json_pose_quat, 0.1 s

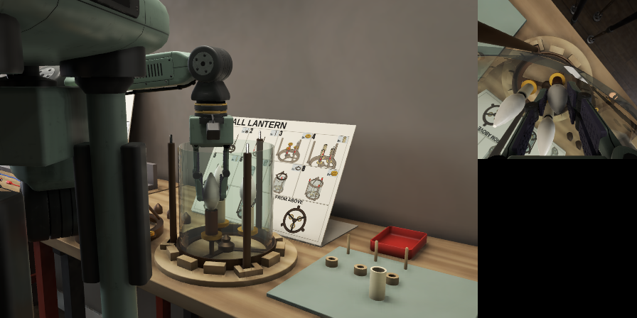R 455 -189 154, 0 0 -100, -24 97 0, 33. Base. Camera -378 -348 367, 98 12 -18, 12 -99 0
{"arm": {"position": [0.455, -0.189, 0.154], "rotation": [0.000, -0.119, 0.993, 0.002], "gripper": 0.033}, "base": [0.000, 0.000, 0.000]}

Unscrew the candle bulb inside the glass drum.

{"arm": {"rotation": [0.002, -0.371, 0.929, 0.001], "gripper": 0.028}}
